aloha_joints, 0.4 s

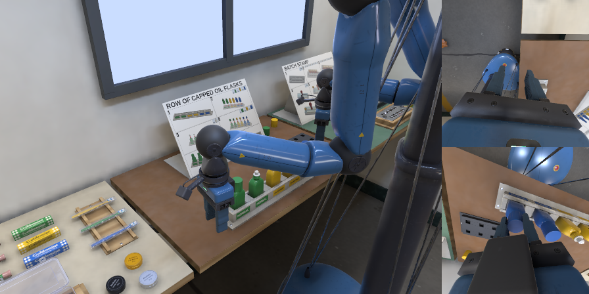R joints 3 -40 133 0 -92 168, 193 -223 127, 0 0 -100, -16 99 0, 32. L joints 35 -13 120 0 -107 -155, 301 370 147, 0 0 -100, 86 -51 0, 43. Torso joints 831. Base. Camera -23 905 710, 43 -76 -49, -87 -48 -2
[0.614, -0.224, 2.092, 0.003, -1.870, -2.714, 0.46, 0.056, -0.704, 2.316, -0.004, -1.611, 2.926, 0.34, 0.831, 0.000, 0.000, 0.000]

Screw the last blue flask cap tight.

[0.614, -0.224, 2.092, 0.003, -1.870, -2.713, 0.46, 0.060, -0.700, 2.315, -0.001, -1.620, 2.904, 0.50, 0.831, 0.000, 0.000, 0.000]
